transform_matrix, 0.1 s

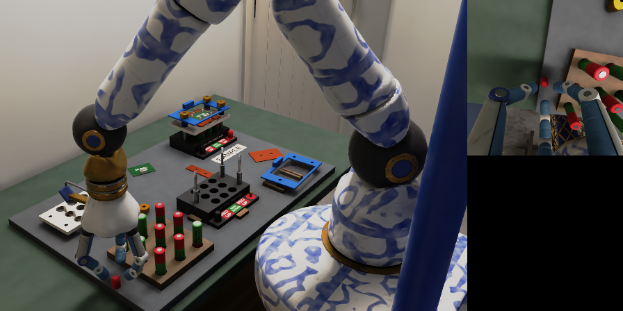R 376 268 62, 0 0 -100, -35 -94 0, 30, tips 0 -23 146, 20 12 147, -20 11 147. Base. Camera -161 666 630, 53 -70 -48, -79 -61 2
matrix: 0.935 -0.353 -0.002 0.376 -0.353 -0.935 -0.003 0.268 -0.001 0.004 -1.000 0.062; gripper: 0.030; thumb: 0.000 -0.023 0.146; index: 0.020 0.012 0.147; middle: -0.020 0.011 0.147
base: 0.000 0.000 0.000

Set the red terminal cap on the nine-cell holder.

matrix: 0.936 -0.353 -0.001 0.377 -0.353 -0.936 -0.003 0.268 0.000 0.003 -1.000 0.057; index: 0.021 0.011 0.147
